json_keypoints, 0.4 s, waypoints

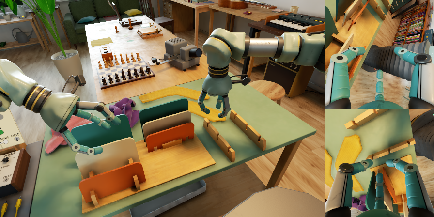R 527 -295 136, 1 -6 -100, -44 89 -6, 37, tips 0 -27 146, 23 13 147, -23 13 146. L 524 84 242, -37 -64 -67, -34 -58 74, 76, tips 0 46 147, 40 -23 147, -40 -23 147. Base. Camera 137 108 574, 71 -35 -61, -50 -87 -8
{"right": {"points": [525.3, -287.3, 255.5, 539.4, -320.2, 137.5, 513.9, -268.9, 134.1], "thumb": [0.0, -27.1, 146.4], "index": [23.1, 13.0, 146.9], "middle": [-22.8, 13.3, 146.2]}, "left": {"points": [568.2, 161.5, 322.6, 507.2, 56.6, 277.9, 540.0, 112.3, 206.4], "thumb": [0.0, 46.4, 146.7], "index": [39.9, -23.2, 147.0], "middle": [-39.9, -23.0, 146.6]}, "base": [0.0, 0.0, 0.000]}

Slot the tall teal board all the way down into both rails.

{"right": {"points": [570.1, -197.9, 311.6, 595.4, -217.5, 192.5, 548.5, -185.3, 190.8], "thumb": [0.0, -27.2, 146.4], "index": [23.2, 13.0, 146.9], "middle": [-22.2, 13.2, 145.9]}, "left": {"points": [568.3, 161.7, 322.6, 507.2, 56.7, 278.0, 540.1, 112.6, 206.3], "thumb": [0.0, 46.4, 146.8], "index": [39.8, -23.1, 147.1], "middle": [-40.1, -22.9, 146.7]}}
